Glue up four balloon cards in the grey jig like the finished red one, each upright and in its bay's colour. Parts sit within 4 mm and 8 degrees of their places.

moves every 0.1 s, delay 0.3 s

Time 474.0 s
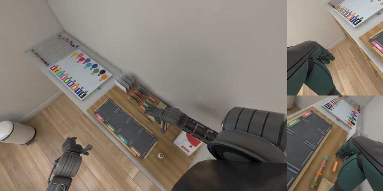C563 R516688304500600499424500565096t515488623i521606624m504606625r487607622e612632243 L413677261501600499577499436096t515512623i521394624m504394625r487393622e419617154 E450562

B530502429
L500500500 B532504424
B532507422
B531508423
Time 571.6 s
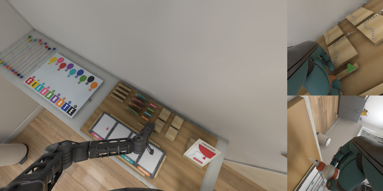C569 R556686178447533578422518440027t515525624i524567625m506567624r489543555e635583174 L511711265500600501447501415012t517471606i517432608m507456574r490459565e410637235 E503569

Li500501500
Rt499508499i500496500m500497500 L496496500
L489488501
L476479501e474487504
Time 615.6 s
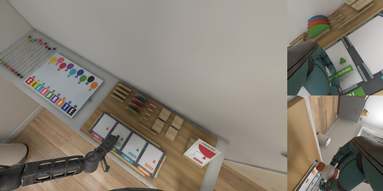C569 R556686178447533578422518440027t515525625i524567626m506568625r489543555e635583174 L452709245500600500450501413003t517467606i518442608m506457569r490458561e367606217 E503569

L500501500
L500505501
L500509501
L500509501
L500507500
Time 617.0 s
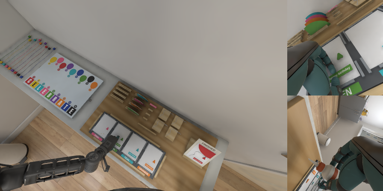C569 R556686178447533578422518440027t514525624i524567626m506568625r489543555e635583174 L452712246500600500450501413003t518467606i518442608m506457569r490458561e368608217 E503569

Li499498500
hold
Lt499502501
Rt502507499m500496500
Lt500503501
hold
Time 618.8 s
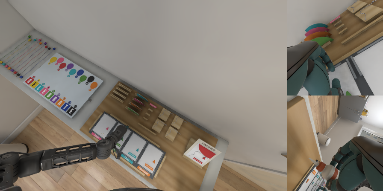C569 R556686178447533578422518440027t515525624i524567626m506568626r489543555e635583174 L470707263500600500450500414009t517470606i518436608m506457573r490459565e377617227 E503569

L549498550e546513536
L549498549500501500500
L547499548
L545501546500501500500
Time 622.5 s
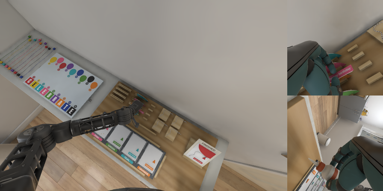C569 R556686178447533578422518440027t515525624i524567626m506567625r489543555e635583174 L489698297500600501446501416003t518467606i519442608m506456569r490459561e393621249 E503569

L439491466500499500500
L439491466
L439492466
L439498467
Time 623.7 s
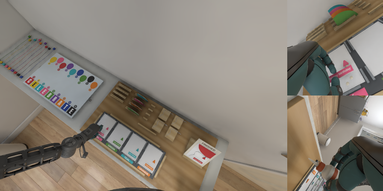C569 R556686178447533578422518440027t515525624i524567626m506567625r489543555e635583174 L425706262501600501449501414003t518467606i519442608m506456569r490459561e360588219 E503569

hold
hold
L501505501
L501510502500499500500
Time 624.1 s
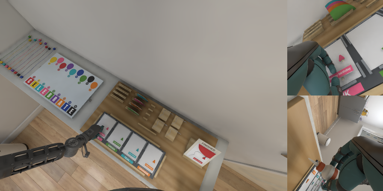C569 R556690178446533578423518439027t515525624i524567626m506567625r489543555e636587176 L424713261500600500450500413003t518467606i519442608m506456569r490459561e360594217 E503569

L501510502
L500507501
L500503501
hold
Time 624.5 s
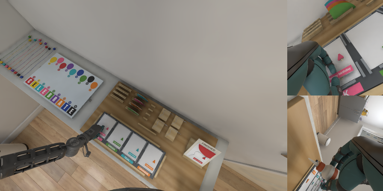C569 R556686178447533578422518440027t515525624i524567626m506567625r489543555e635583174 L425711263500600500449500414003t518467606i519442608m506456569r490459561e361592219 E503569

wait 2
Lt500499500
Li500501500
Lt500501500i500499500
Lt500504500i500496500
Lt500504500i500495500
Lt500502500i499495500
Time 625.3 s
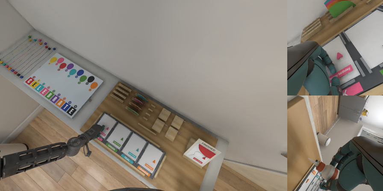C569 R556690178446533578423518439027t515525624i524567626m506567625r489543555e636587176 L425716262500600500451500413003t518467606i519442608m506456569r490459561e361597217 E503569

hold
hold
hold
hold
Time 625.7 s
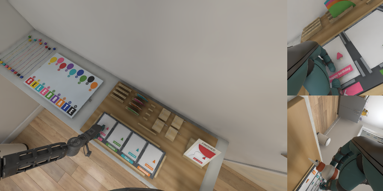C569 R556686178447533578422518440027t515525624i524567626m506567625r489543555e635583174 L425712263500600500450500414009t518470606i518437608m506456569r490459561e361593219 E503569

hold
L500498500i501500500
R499500501 L501495501
R491500508e500504502 L503491508m500500502r500500502
R481501517e500508505 L506488519i499500500m500501504r500500503
R467502529e499515509 L511484538500501500500m500501504r500500503
R457503537e497520508 L517481554m500500503r500500503
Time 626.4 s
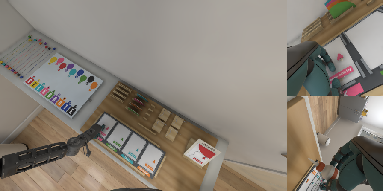C569 R555686178447533578422518440027t515525624i524567626m506567625r489543555e635583174 L425711264500600500450500414009t518470606i519436608m506456569r490459561e361593219 E503569

R451503543e493525504 L521480563499502500500
R450502543 L521481564m500500501
R450502543 L521481563
R450503543 L521482563500501500500
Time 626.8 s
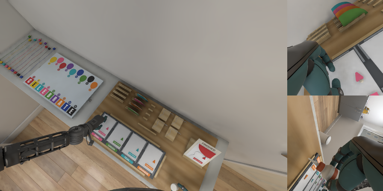C569 R541687190447533578422518440027t515525624i524567626m506567625r489543555e634588177 L431704280500600500449500414009t518470606i518436608m506457573r490459565e362592225 E503569

R450503544 L521481563e519499543
R451502544 L521481563500502500500
R451502543 L520481560
R451503542 L519484555499501500500
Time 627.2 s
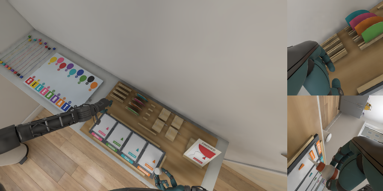C569 R521688208447533578422518440027t515525624i524567626m506567625r489543555e629601176 L440697306500600499447499415009t518470606i518436608m506457574r490459566e367595240 E503569

R450503542500500500500 L514487542
R450503543 L510490530
R450503542 L504496514
R451502543t499508499
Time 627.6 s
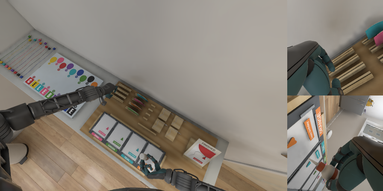C569 R501690226447532578422518440027t515525624i524567626m506567625r489543555e620617183 L448690330500600499445499416009t518470606i518436608m506457574r490459566e377593257 E503569

R451502543
R450503543
R450503542
R451503542
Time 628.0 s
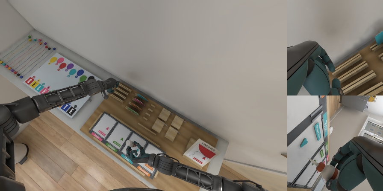C569 R480691244447532579422518440027t515525625i524567626m506567625r489543555e606632196 L450688335500600498446498416009t518470606i518436608m506457574r490459566e381592262 E503569

R451502543
R451502543
R450502543
R451503542
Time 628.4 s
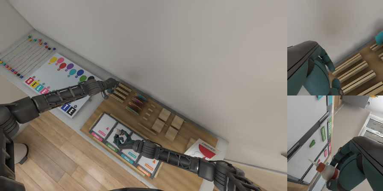C569 R460692261447532578422519440027t514525625i524567626m506567625r489543555e588641212 L450688335500600499446499416009t518470606i518436608m506457574r490459566e381592262 E503569

R453502541t501508498
R457502537
R467501528
R478501519
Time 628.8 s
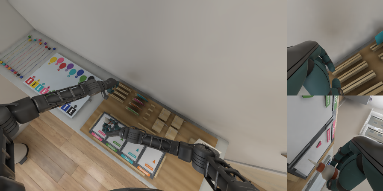C569 R440693279447532578422519440027t514525625i524567626m506567625r489543555e567641230 L450688335500600499446499416009t518470606i518436608m506457574r490459566e381592262 E503569

R490501510
hold
hold
hold
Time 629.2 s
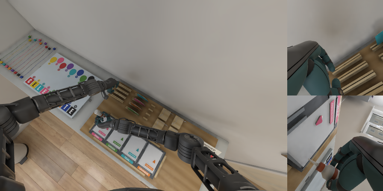C569 R428694290447532578422519440027t514525625i524567626m506567625r489543555e551635242 L450688335500600499446499416009t518470606i518436608m506457574r490459566e381592262 E503569

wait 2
Lt500500501i499499502
Lt501506508i498491511
Lt501522517i497475517
Lt500531516i498467512
Lt498531507i500474503
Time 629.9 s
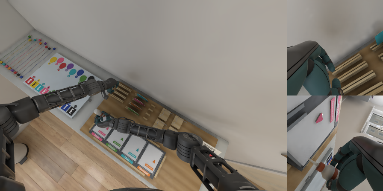C569 R428694290447532578422519440027t514525625i524567626m506567625r489543555e550635243 L450688335500600499446499416009t518470607i518436609m506457574r490459566e381592262 E503569

Lt498520500i501486498
Lt498510498i501493498
Lt498505499
hold
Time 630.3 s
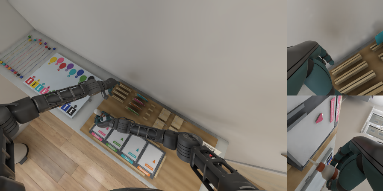C569 R428694290447532578422519440027t514525625i524567626m506567625r489543555e550635243 L450688335500600499446499416058t518501625i515401625m506457574r490459566e381592262 E503569

hold
hold
hold
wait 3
Rt502508499
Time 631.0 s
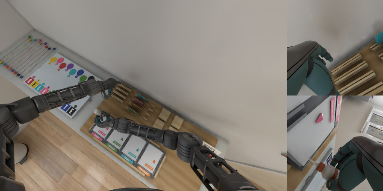C569 R428694290447532578422519440027t514525625i524567626m506567625r489543555e550635243 L450688335500600499446499416072t515512623i515394623m506457574r490459566e381592262 E503569

hold
hold
hold
hold
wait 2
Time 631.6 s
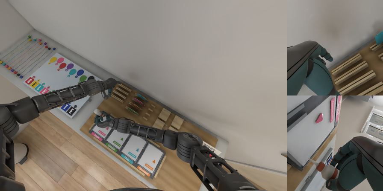C569 R428694290447532578422519440027t516525625i524567626m506567625r489543555e550635243 L450688335500600499446499416072t515512623i515394623m506457574r490459566e381592262 E503569

R500502499499500499500 Lt500491501i499517502
R501504498 Lt500488501i499519502
R502506497499500499500t500508498m500497499 Lt500485501i500516501
R503507497 Lt500487500i500513500
Lt500487500i500513500
R501501500 Lt500488500i500512500
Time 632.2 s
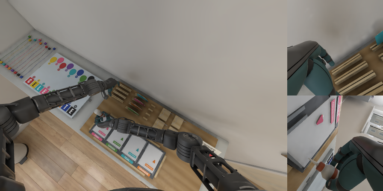C569 R428695290447534578423519439027t516525625i524567626m506567625r489543555e549635243 L450688335500600499446499416053t515502624i515411625m506457574r490459566e381592262 E503569

R498496502 Lt500489500i500512500
R499493501 Lt500490500i500505500
R511493493 Lt500491500i500505500
R526498484e531513482 Lt500498500i500501500
